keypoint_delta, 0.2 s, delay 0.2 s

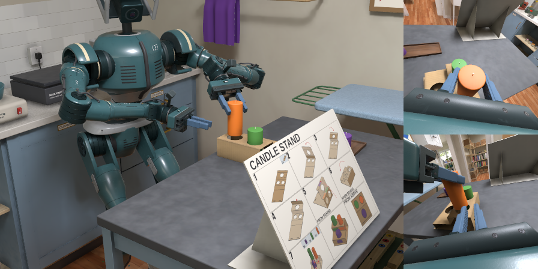R 2 566 1590, 90 13 -41, -42 0 -91, 15. L 101 513 1584, 34 52 -78, -92 0 -40, 50. Camera 1498, -1 35 94, 100 3 0

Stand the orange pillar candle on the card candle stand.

R500500500 L499506498511501505490501496
